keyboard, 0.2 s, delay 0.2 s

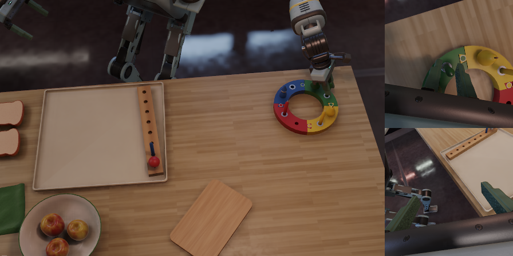R -572 1220 1212, 79 56 -25, -29 -2 -96, 110. L 455 1398 1048, 38 91 -19, -46 0 -89, 25. Base. Camera 1464, -2 84 54, 100 2 0

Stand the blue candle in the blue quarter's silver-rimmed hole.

L> a6 r37 s2
